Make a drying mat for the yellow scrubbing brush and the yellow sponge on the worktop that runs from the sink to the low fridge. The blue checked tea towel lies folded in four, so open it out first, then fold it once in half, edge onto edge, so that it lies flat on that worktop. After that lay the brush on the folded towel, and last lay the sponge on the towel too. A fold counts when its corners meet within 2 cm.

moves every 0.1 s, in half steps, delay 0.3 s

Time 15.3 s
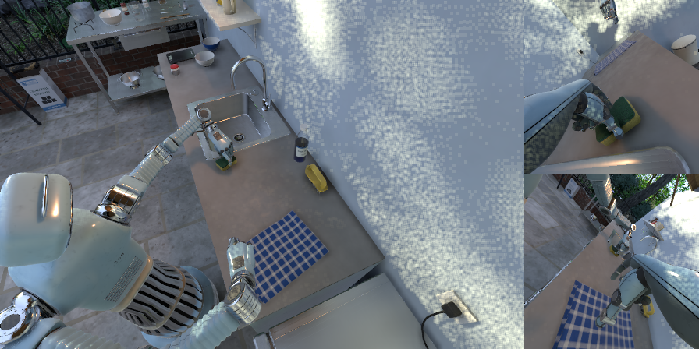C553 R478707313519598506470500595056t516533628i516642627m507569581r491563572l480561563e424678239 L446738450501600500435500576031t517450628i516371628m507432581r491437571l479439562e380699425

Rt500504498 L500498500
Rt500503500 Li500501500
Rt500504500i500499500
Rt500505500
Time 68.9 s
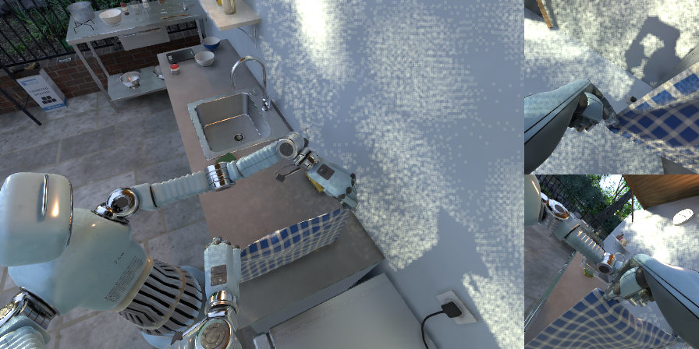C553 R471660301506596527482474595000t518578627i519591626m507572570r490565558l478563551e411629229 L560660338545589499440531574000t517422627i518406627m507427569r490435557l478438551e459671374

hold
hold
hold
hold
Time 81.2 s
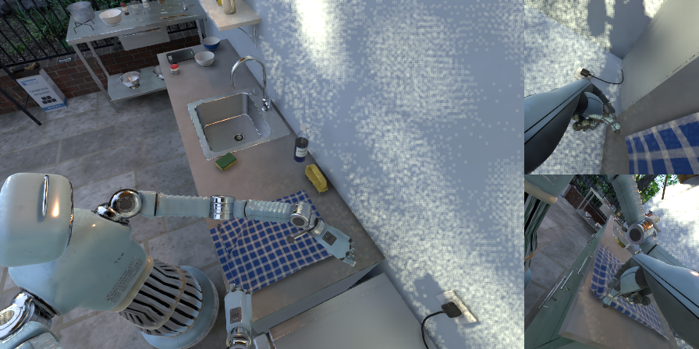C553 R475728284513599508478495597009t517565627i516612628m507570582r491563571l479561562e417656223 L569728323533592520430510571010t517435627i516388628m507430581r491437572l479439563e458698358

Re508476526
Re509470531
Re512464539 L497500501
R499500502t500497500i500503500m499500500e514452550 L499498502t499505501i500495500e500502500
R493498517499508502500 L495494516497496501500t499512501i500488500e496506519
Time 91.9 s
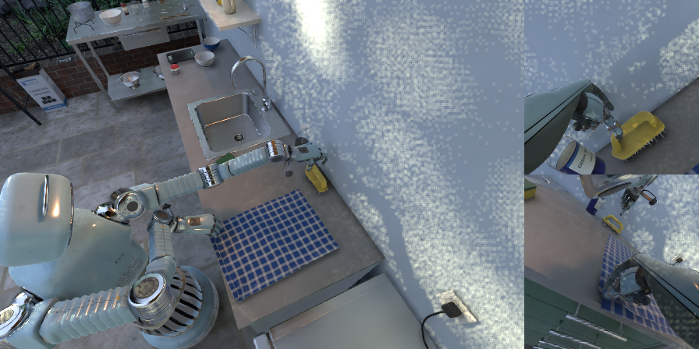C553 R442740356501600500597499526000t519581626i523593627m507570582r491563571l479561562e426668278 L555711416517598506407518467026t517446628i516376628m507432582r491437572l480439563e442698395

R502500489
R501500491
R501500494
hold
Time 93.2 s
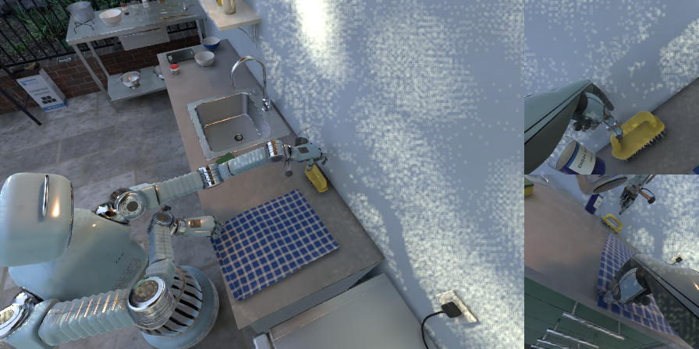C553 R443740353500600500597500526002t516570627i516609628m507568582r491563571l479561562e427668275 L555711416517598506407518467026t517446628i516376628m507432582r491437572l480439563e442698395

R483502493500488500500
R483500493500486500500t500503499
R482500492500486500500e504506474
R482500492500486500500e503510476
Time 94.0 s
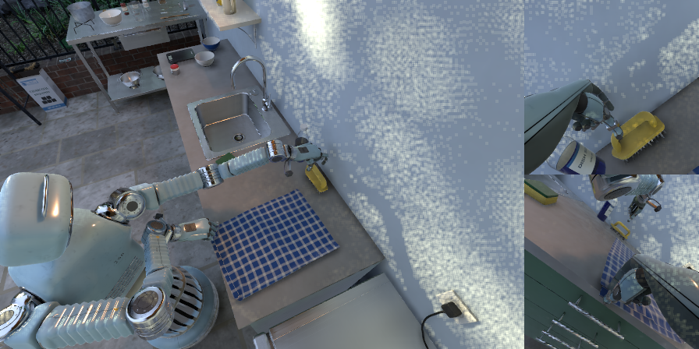C553 R436740351501600500591499542000t516573627i516607628m507569581r491563571l479561562e428669268 L555711416517598506407518467026t517446628i516376628m507432582r491437572l480439563e441698395

Re500510496
R500490500501494498500
R504474498501486498500i501497500e503492467
R511460493500478500500e502476453
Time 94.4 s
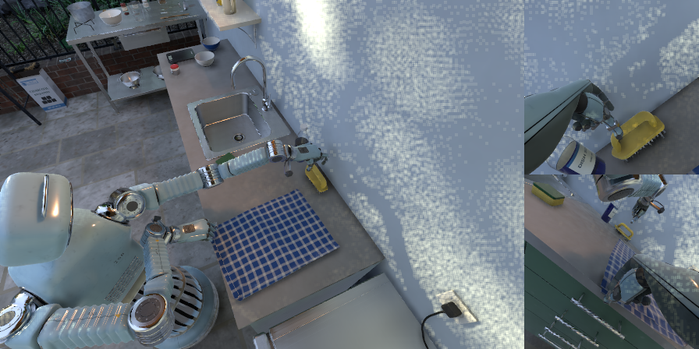C553 R436741351500600499590500543000t516573626i516607628m507569581r491563571l479561562e428673266 L555711416517598506407518467026t517446628i516376628m507432582r491437572l480439563e441698395

R523456488501472503500i500498500e501456436
R523464488500476500500
R511482493500488500500
R501496498
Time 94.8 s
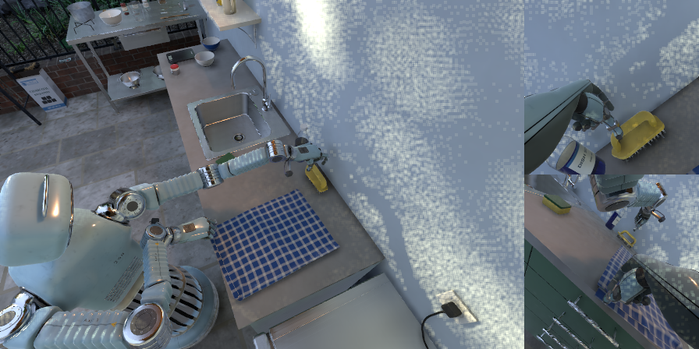C553 R439733349500600500582500557000t516573626i517605628m507569581r491563571l479561562e428667257 L555711416517598506407518467026t517446628i516376628m507432582r491437572l480439563e441698395

hold
hold
Rt500497502i500505500
Rt500497500
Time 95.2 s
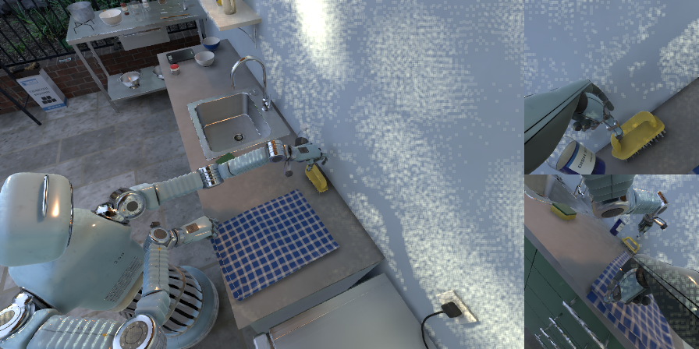C553 R440731349500600500579500561000t516573626i516605628m507569581r491563571l479561562e428665254 L555711416517598506407518467026t517446628i516376628m507432582r491437572l480439563e442698395

Rt500494501
Rt499495500
R503502511500504500500t500499499
R509508528500510500500t500502499
R512518542500514500500t501503498
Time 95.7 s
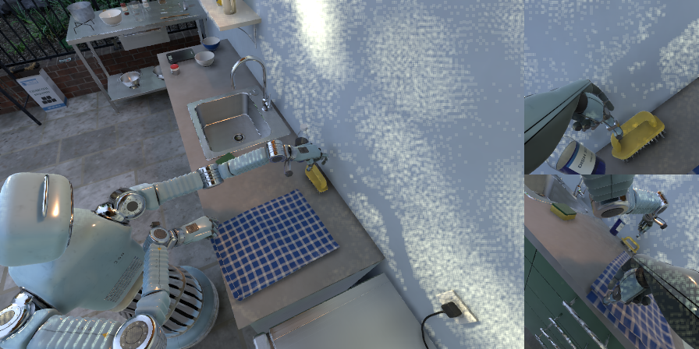C553 R440731349500600500579500561005t516568628i517610628m507569582r491563571l479561562e428665254 L555711416517598506407518467026t517446628i516376628m507432582r491437572l480439563e441698395

R512530547501516498500
R505534535501512498500t499502499
R496534514
R495526501
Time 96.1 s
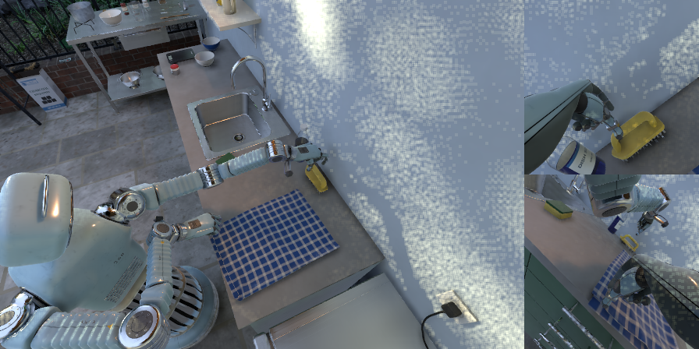C553 R442734355500600499584500555007t517567627i517610628m507570582r491563571l479561562e428670264 L555711417517598506407518467026t517446628i516376628m507432582r491437572l480439563e441698395

R497512498
hold
hold
R498500499
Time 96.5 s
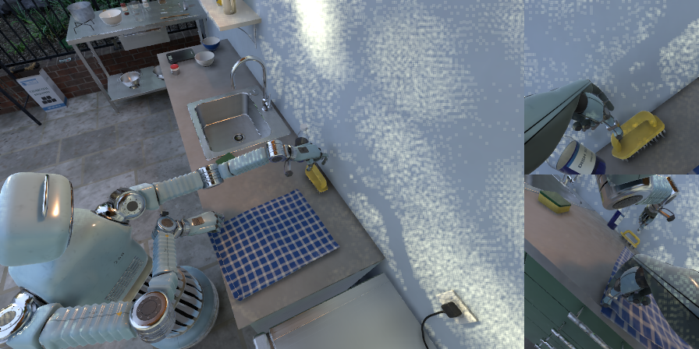C553 R442740359500600500586500551007t517567627i517610628m507570582r491563571l479561562e428674268 L555711416517598506407518467026t517446628i516376628m507432582r491437572l480439563e441698395

R498502499e501494503
Ri499499499
R498502499
hold
hold
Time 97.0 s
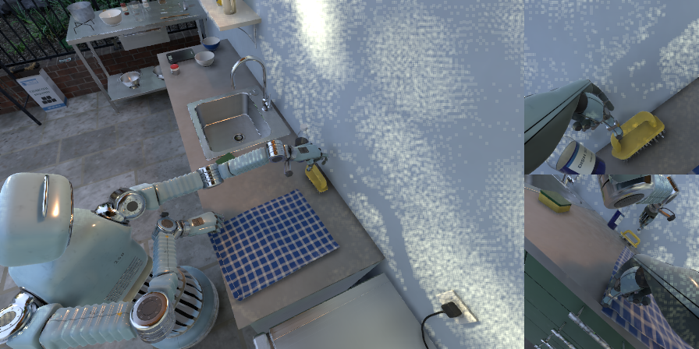C553 R442741359501600500586500551007t517567627i517610628m507570582r491563571l479561562e428674268 L555711416517598506407518467026t517446628i516376628m507432582r491437572l480439563e442698395

R500500500t499503501i500497500
R502500501t499504500
R502500501t499506500i501495500m500499499r500500499l501500499
Rt500508499i502491499m501499496r500500496l501500496
Rt500510499i502489498
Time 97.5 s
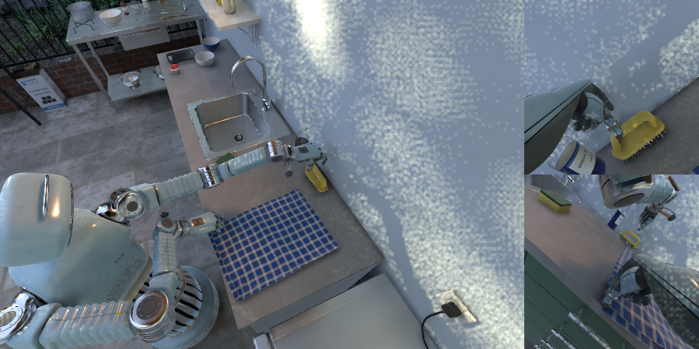C553 R442741359500600500586500551003t517569627i516608627m507569582r491563571l479561562e428674268 L555711416517598506407518467026t517446628i516376628m507432582r491437572l480439563e442698395

R500500500t499506498i501492499r500500496l501500496
Rt498502497i500497500m500499496r500500496l501500497
R500500500t498503499i500496501m500499496l501500497
Rt497501500i500497501m501499496r499500496l501500497
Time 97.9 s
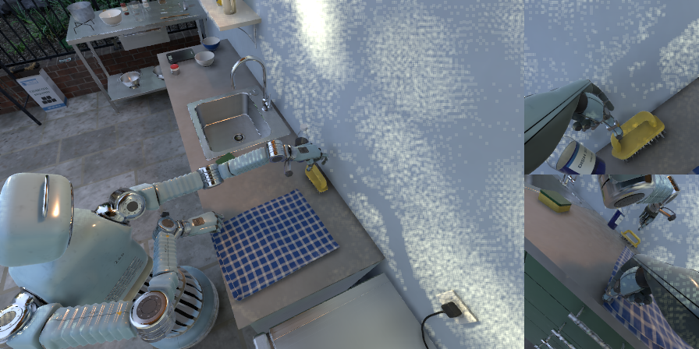C553 R442741359500600500586500551000t519578627i518600626m507568582r491563568l479561559e428674268 L555711416517598506407518467026t517446628i516376628m507432582r491437572l479439563e442698395

Rt498500501i500499501m501499496l500500497
Rm501499496r499501498
Rt498502499i500499500r499501500l501500501
Rr500501502l501500502
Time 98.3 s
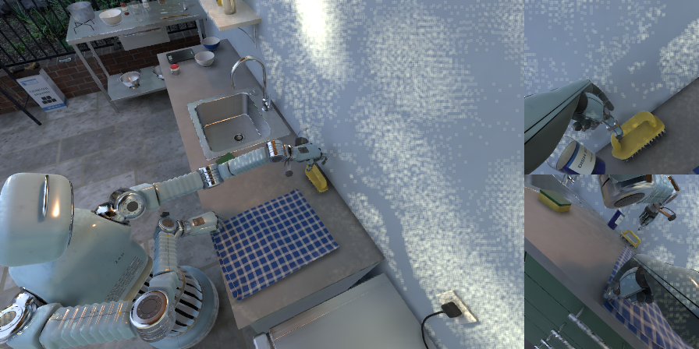C553 R443741359500600500586500551000t519580626i518597627m507567581r491562564l479561555e428674268 L555711416517598506407518467026t517446628i516376628m507432582r491437572l480439563e442698395

Rt497502499i499500500
R498498499t497497501i499504501m500500498r500500503l501500502
R497494498t498493501i499511501m500501500r500500506l500501503
R497494498t498492500i499513500m500501501r500500506l500501504
R497496498t498491500r499501504l500500502
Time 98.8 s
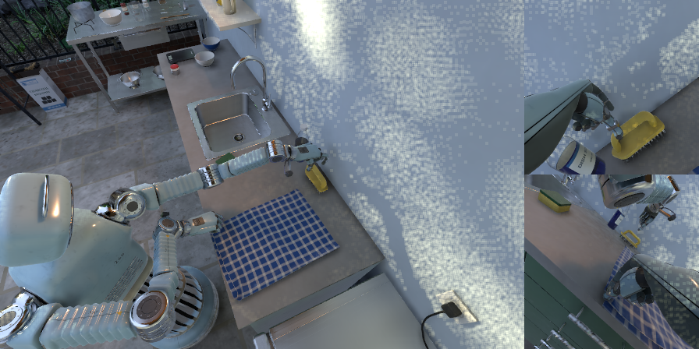C553 R443741359500600500586500552000t519579626i518598627m507567580r491563564l479561556e428674268 L555711416517598506407518467026t517446628i516376628m507432582r491437572l480439563e442698395

Rr500501502l501500502
Rt498493500
Rt499498500i500501500r500500501l501500501
Rl501499501
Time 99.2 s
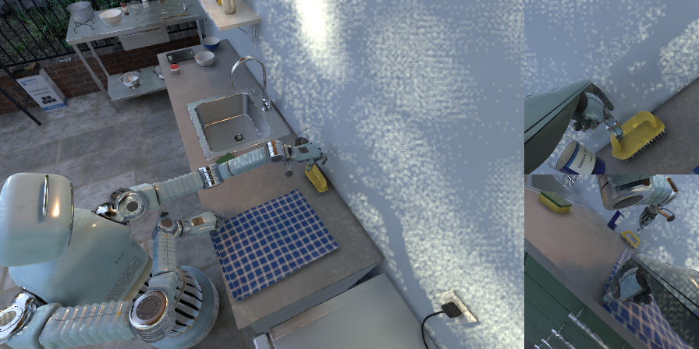C553 R442740359500600500586500551004t517569627i517611627m506568582r490563571l479562560e428673268 L555711416517598506407518467026t517446628i516376628m507432582r491437572l480439563e442698395

Rt500501499
Rl501499501
R498492499t499501499 Lt499499500i500501500
R499472497500498500500 Lt499498500i500503500m500500497r500500497l501500498
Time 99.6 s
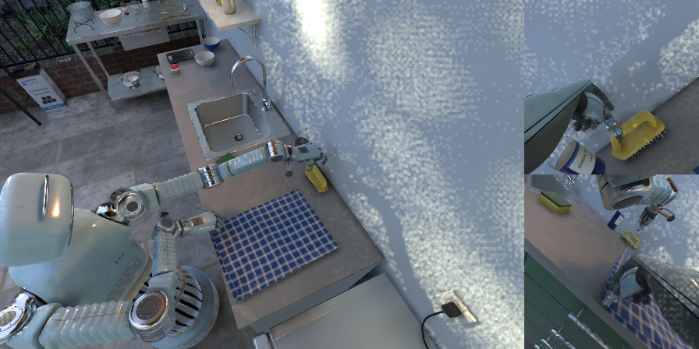C553 R442740359500600500586500551010t517565628i517612627m506570582r491563572l479561562e428673268 L555711416517598506407518467026t517446628i516376628m507432582r491437572l480439563e442698395

R507452488500496500500l500500501 Lt499500500i500501500m500500499r500500499l501500500
R524438468500494500500 Lt499498500i500503500m500500498r500500498l500500499
R536434447500492500500e499446427 Lt499500500i500501500m501500500r500500501l500500501
R547444428500492500500e493448410 Lt500498500i501503500m501500498r499500499l500500499
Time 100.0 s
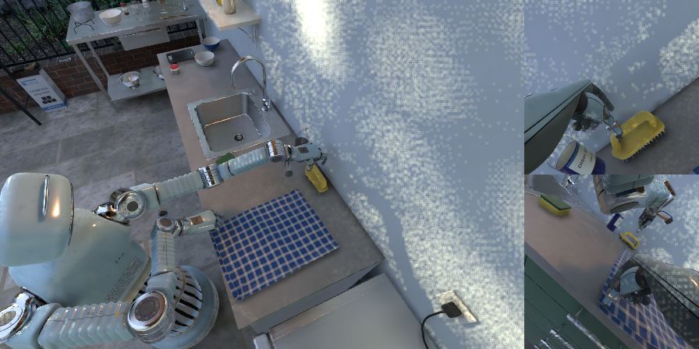C553 R443735358500600500585500553010t517565627i517612627m506570582r491563572l479561562e428670266 L555711417517598506407518467023t517445628i516378628m507431581r491437570l480439562e442698395

R552454419500494500500l501500500e486458406 Li500500499m501500500r500500501l501500501
R555460414500494500500e478464403 Lt499499500i500499500
R557460415500494500500e472464407 Li500499500
R553462415500494500500e467464415
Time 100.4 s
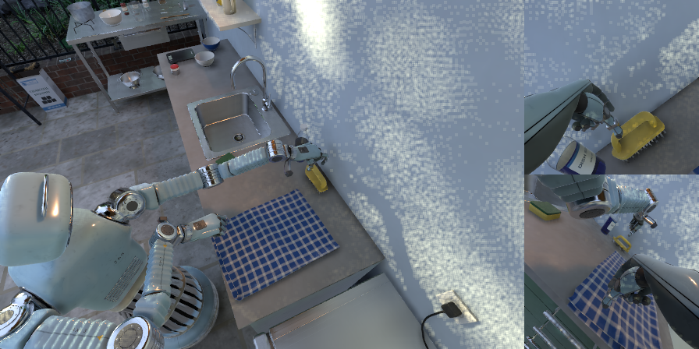C553 R452722344501600500582500557010t517564627i517612627m506570582r491563572l479561563e427660247 L555711416517598506407518467021t517443628i517380627m507431582r491437571l479439562e442698395

R552464412500494500500
R550466408500494500500
R544468405499496502500 L502502501
R541470403499496502500 L509512505498498503500
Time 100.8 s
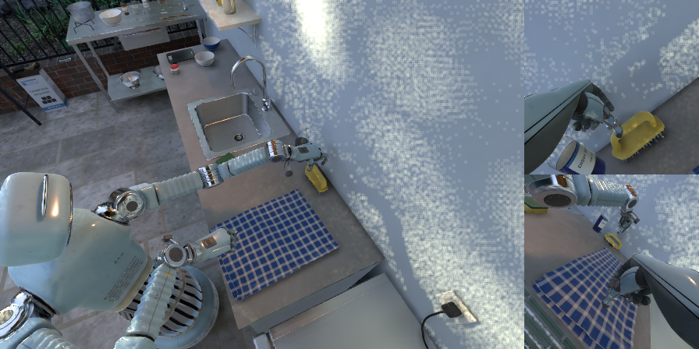C553 R464714325501600500579499561010t517564627i517612627m506570582r491563572l479561562e419652228 L555711416517598506407518467021t517443628i516379627m507431582r491437572l480439562e441698395

R541472403500494500500 L514522511498496508500
R541474403 L514530511499494506500
R540474405500496500500 L512532507500496504500
R536476408500494500500 L505536503
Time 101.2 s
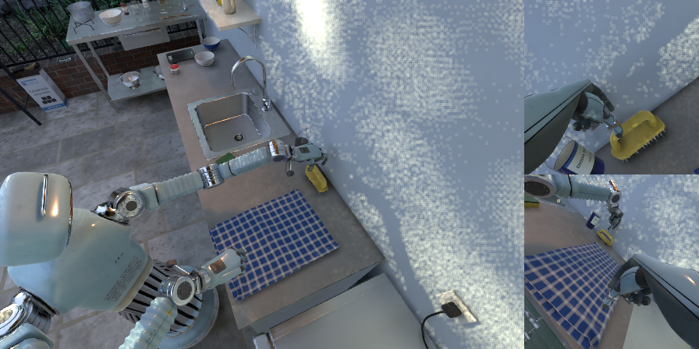C553 R474708304500600500576500565010t517564627i517612627m506570582r491563572l479561562e409646214 L556713418513599505407514465021t517443628i516379627m507431582r491437572l480439563e444696393

R533478417500494500500 L502534501
R526484436 L499532502
R516488458 L499522502
R507494481498498499500t500501499 L499512502
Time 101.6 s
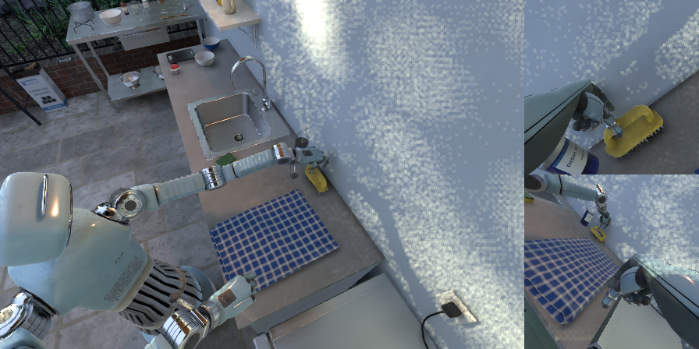C553 R482702284500600501574499567010t517564627i517612627m506570582r491563572l479561562e402646206 L558721419511599505408512464021t517443628i516379627m507431582r491437572l480439563e445696390

R500498496
L498500499
hold
hold
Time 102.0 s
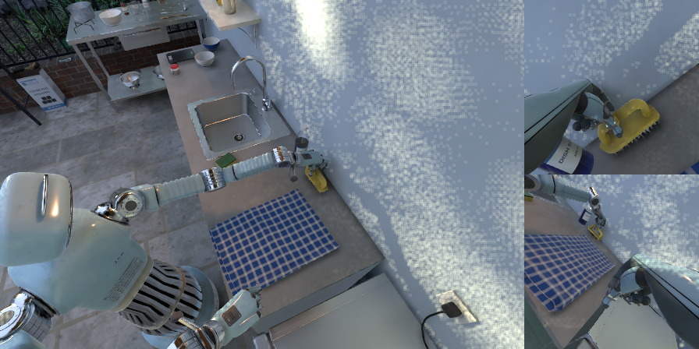C553 R484701278501600500573499568009t517566627i517612627m507570582r491563572l479561562e400648204 L558724419511599505408512464021t517443628i516379627m507431582r491437572l480439563e445697390

Lt499496499i500505500
hold
Lt499496499i500505500
Lt499495499i500505500
Lt499495499i500505500m500501500
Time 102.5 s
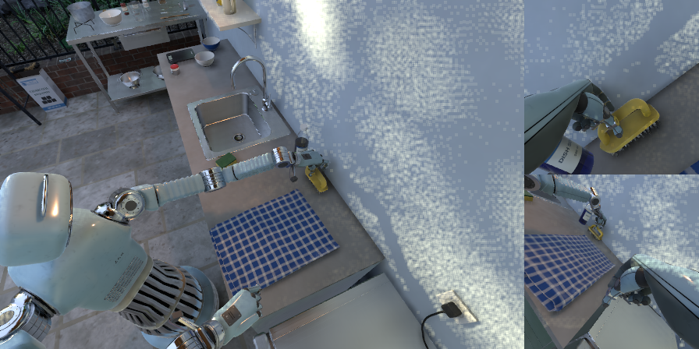C553 R484701278501600500573499568008t517567626i517612627m507570582r491563572l479561562e400648204 L558724419511599505408512464020t517442628i517380627m507431582r491437572l480439563e445698390

Rt500499500 Lt499495499i500505500
Rm499500500 Lt499495499i500505500
Lt498495502i500505500
Lt499495500i500505500
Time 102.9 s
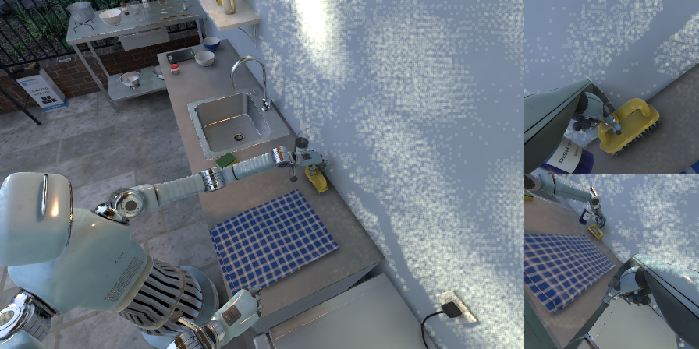C553 R484701278501600500573499568008t517567626i517612627m507569582r491563572l479561562e400648204 L558724419511599505408512464011t518437627i516387627m507430582r491437572l480439563e445698390

Lt499495500i500501500
Lt499493498i501509498m500500497r499500498l500500498
Rt499500500m501499500 Lt499486496i502517496m500501496r499501496l501500496
Lt499483495i503522494
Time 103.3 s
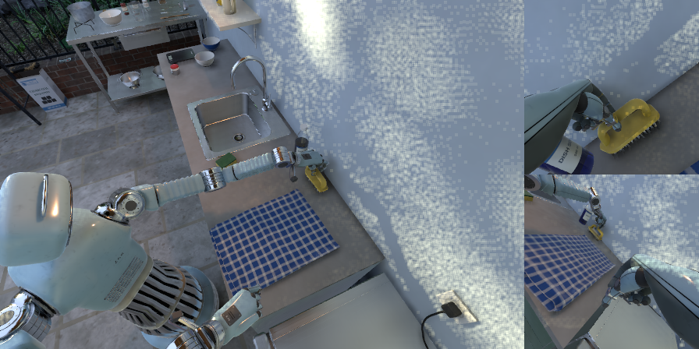C553 R484701278501600500573499568009t518566627i517612627m506570582r491563572l479561562e400648204 L558724419511599505408512464003t518431628i516391628m507432582r491437572l480439563e445698390

Lr500500496l501500496
Rt499500500 Lt500483495i504522494m501501496r500500496l501500497
Lm501501496r500500496l501500497
Lm501501496r500500496l500500497
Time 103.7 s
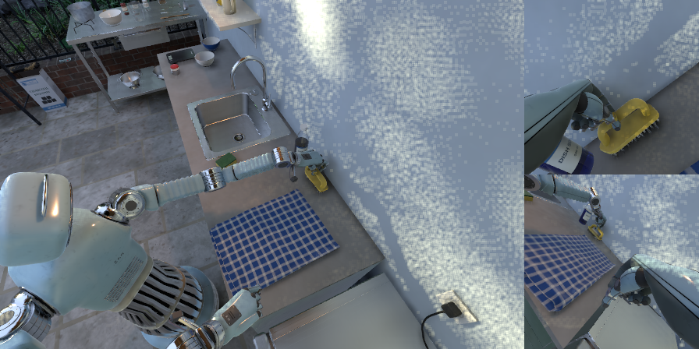C553 R484701278501600500573499568009t517566627i517612627m506569582r491563572l479561562e400648204 L558725419511599505408512464000t518428627i516392627m507432582r490438568l480439559e445698390

L500498500
Lm501501496r500500496l500500497
hold
Lt499483494m501501496r499499497l500499497
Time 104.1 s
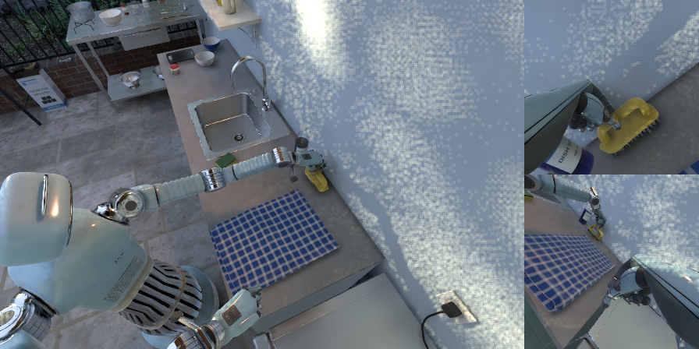C553 R484701278501600500573499568009t517566627i517612627m506569582r491563572l479561562e400648204 L558725419511599505408512464000t518428628i516392627m507435581r491438563l479439555e445698390

hold
hold
L497480498m501501495r500498499l501499499
L494460494
L489440487
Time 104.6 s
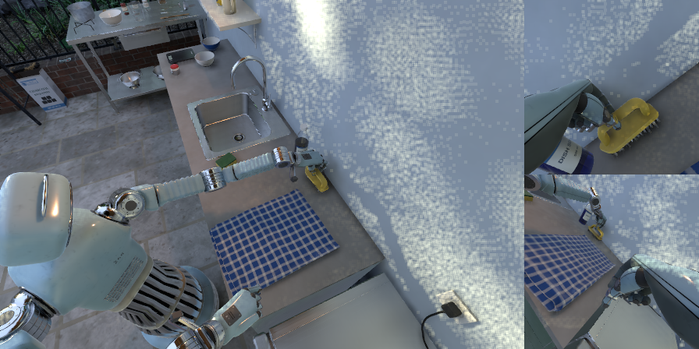C553 R484701278501600500573499568009t517566627i517612627m506569582r491563572l479561562e400648204 L558724419511599505408512464000t518428628i516392627m507436581r490438559l478438552e445698390

L485434475r499498499
L473446451500502500500
L462466426500506500500
L455486411499508502500
